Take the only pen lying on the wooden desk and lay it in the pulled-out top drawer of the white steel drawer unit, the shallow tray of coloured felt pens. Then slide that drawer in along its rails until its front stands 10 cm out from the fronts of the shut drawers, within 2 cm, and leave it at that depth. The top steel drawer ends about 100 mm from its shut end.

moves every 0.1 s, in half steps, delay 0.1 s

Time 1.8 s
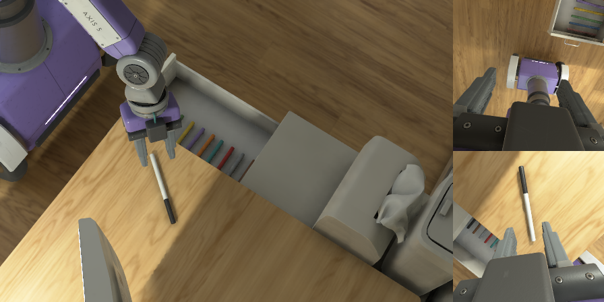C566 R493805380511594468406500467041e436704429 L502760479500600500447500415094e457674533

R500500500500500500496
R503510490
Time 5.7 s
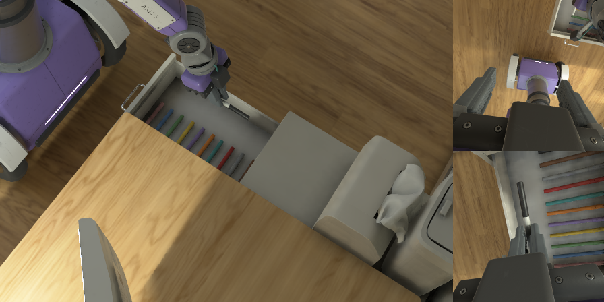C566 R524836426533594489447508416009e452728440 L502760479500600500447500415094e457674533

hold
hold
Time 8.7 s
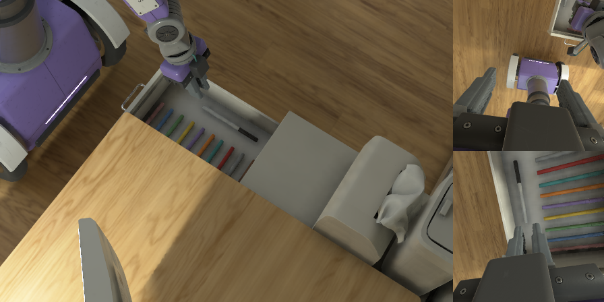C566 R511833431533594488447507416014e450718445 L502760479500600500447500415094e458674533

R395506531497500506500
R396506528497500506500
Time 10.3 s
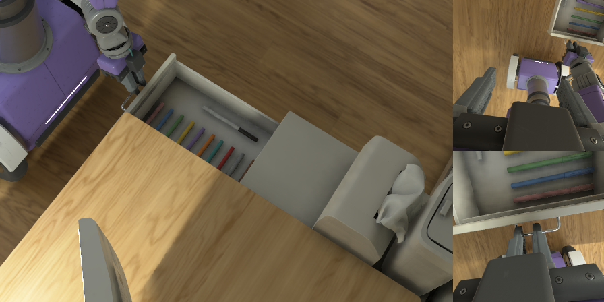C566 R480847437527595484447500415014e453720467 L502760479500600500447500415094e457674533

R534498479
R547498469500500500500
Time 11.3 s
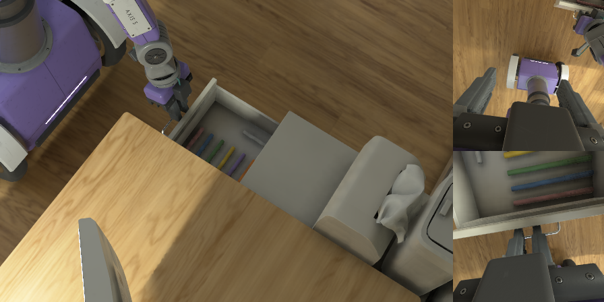C566 R505847422525595484447500416014e452727443 L502760479500600500447500415094e457674533

R555498466
R551498469
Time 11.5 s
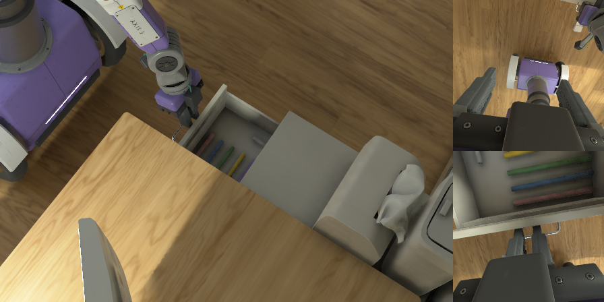C566 R510847418525595484446500416014e452730439 L502760479500600500447500415094e457674533

R542498474
R532498481
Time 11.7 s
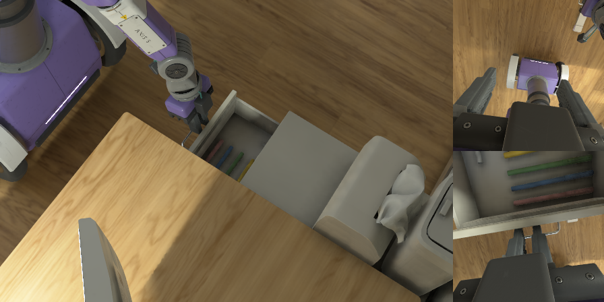C566 R515847415525595484447500416014e452734436 L502760479500600500447500415094e457674533

R528500483
R525500485
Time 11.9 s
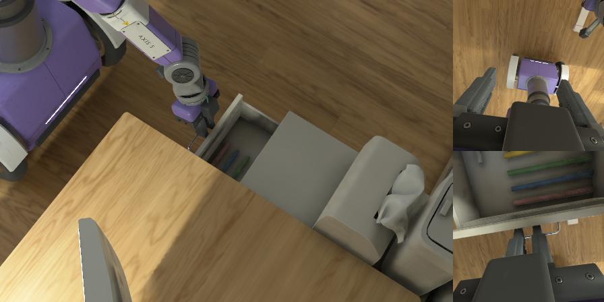C566 R518847413525595484447500415014e451737434 L502760479500600500447500415094e457674533

R515500490
hold
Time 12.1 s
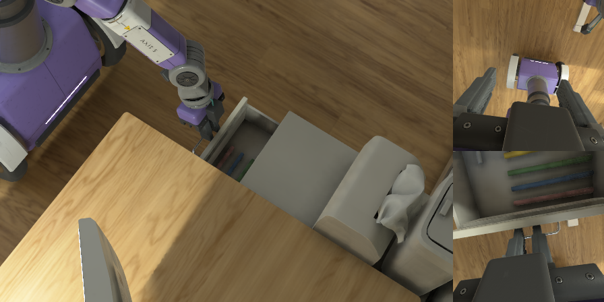C566 R520847412526595484447500415014e451740433 L502760479500600500447500415094e457674533

hold
R487492509
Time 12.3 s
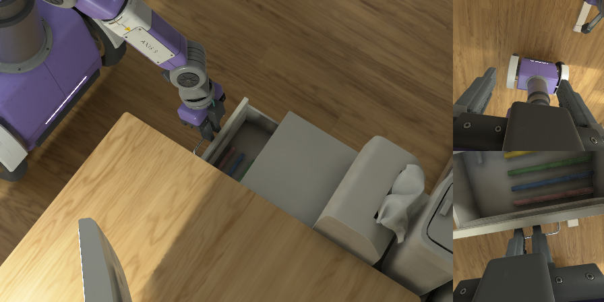C566 R521847412526595484447500415014e451741433 L502760479500600500447500415094e457674533

R472482519500500500511
R462474526
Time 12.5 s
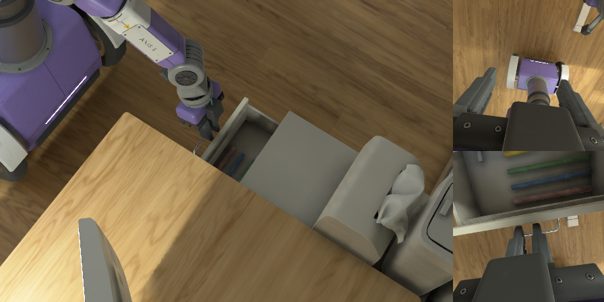C566 R519846413526595484447500415014e451739433 L502760479500600500447500415094e457674533

R460468526500500500540
R458454526
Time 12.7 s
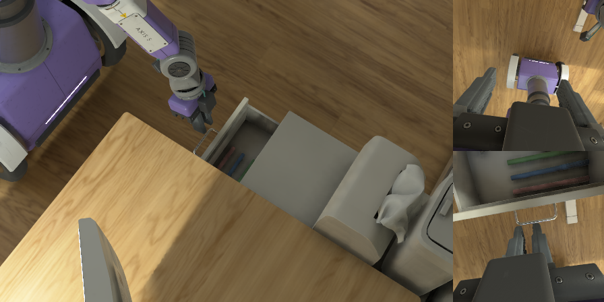C566 R515843416526595484447500415014e451733435 L502760479500600500447500415094e458674533

R456440526500500500540
R456436526500500500540
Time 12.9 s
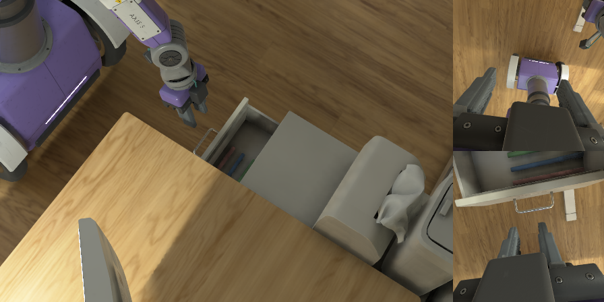C566 R510837418527595484447500415037e450725438 L502760479500600500447500415094e458674533

R458440526500500502540
R468454521500500502535
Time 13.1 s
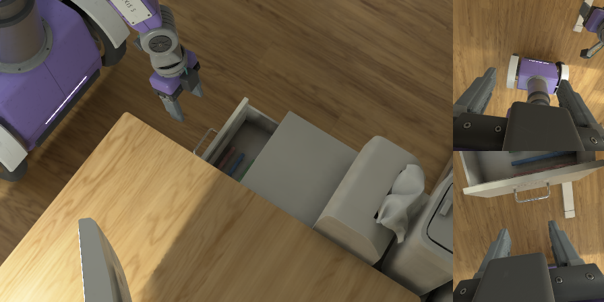C566 R506831421527595484447500415066e448716440 L502760479500600500447500415094e458674533

R479468514
R489484507
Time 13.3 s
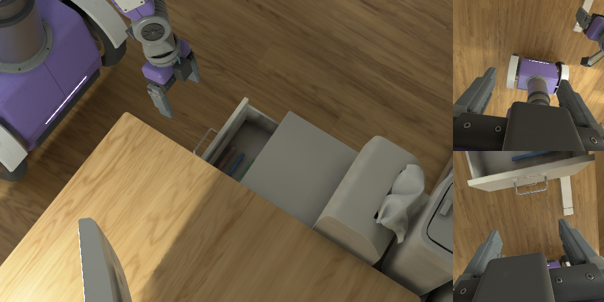C566 R503826423526595484447500415093e446710443 L502760479500600500447500415094e458674533

hold
hold
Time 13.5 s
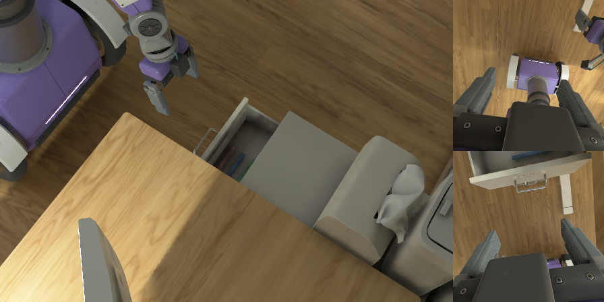C566 R502824424526595484447500415094e444707443 L502760479500600500447500415094e458674533

hold
hold
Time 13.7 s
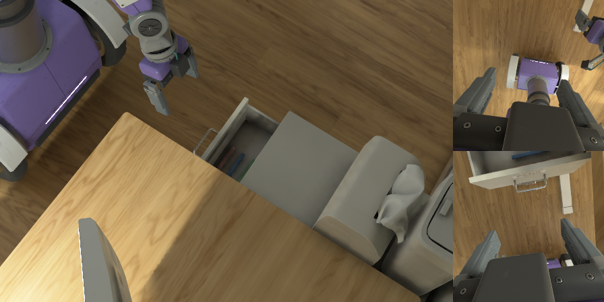C566 R502825424526595484447500415094e444707443 L502760479500600500447500415094e457674533

hold
hold
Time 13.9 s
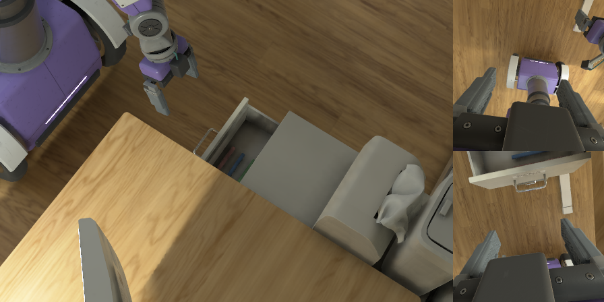C566 R502825424526595484447500415094e444707443 L502760479500600500447500415094e457674533

hold
hold
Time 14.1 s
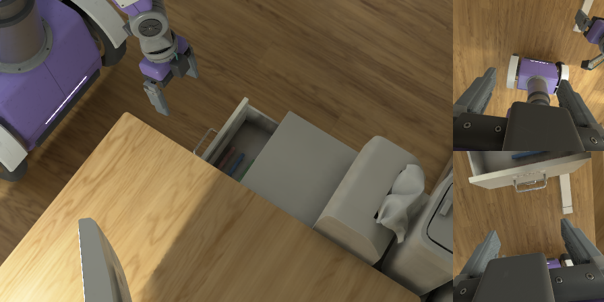C566 R502825424526595484447500415094e444707443 L502760479500600500447500415094e457674533

hold
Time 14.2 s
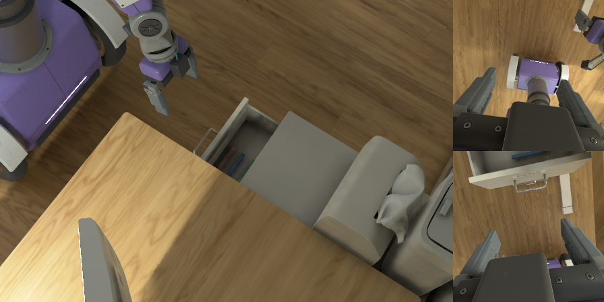C566 R502825424526595484447500415094e444707443 L502760479500600500447500415094e457674533

hold
hold
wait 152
done
